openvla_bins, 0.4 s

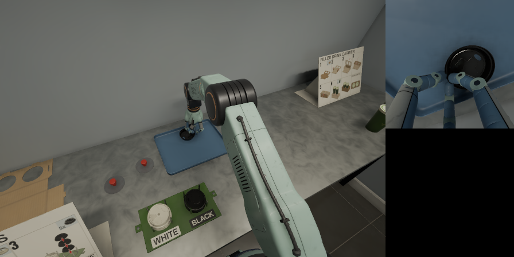R 5 13 918, 1 71 71, -82 -40 41, 7, tips 0 -15 146, 5 3 145, -12 6 146. Base. Camera 685, 0 -70 -71

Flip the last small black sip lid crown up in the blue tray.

135 123 104 149 151 98 0 128 128 128 128 128 128 127 129 128 128 128 128
